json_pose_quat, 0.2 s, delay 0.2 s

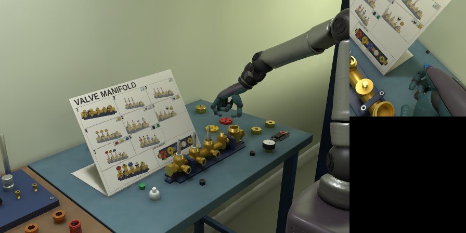R 533 -90 97, -8 13 -99, 92 38 -3, 19, tips 17 24 106, 17 71 108, 6 44 74, -10 40 66, -22 39 60. Base. Camera -229 935 632, 65 -65 -38, -71 -70 -1
{"arm": {"position": [0.533, -0.090, 0.097], "rotation": [0.070, -0.556, -0.828, -0.029], "gripper": 0.019, "thumb": [0.017, 0.024, 0.106], "index": [0.017, 0.071, 0.108], "middle": [0.006, 0.044, 0.074], "ring": [-0.010, 0.040, 0.066], "little": [-0.022, 0.039, 0.060]}, "base": [0.000, 0.000, 0.000]}

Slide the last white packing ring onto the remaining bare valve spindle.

{"arm": {"position": [0.546, -0.159, 0.039], "rotation": [0.060, -0.567, -0.821, -0.038], "thumb": [0.017, 0.023, 0.106], "index": [0.017, 0.072, 0.108], "middle": [0.006, 0.043, 0.073], "little": [-0.021, 0.039, 0.060]}}
